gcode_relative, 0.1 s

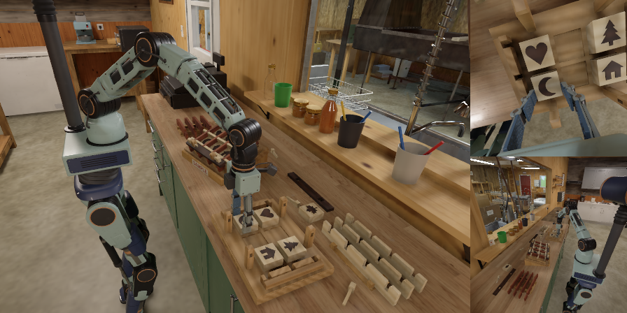R 359 -511 63, 0 -1 -100, 0 -100 1, 61. Base. Camera 64 -1110 650, 36 80 -49, 92 -40 2

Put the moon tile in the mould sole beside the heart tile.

G91 G1 X0.0 Y0.0 Z0.0 A0.0 B0.0 C0.0 S72.3
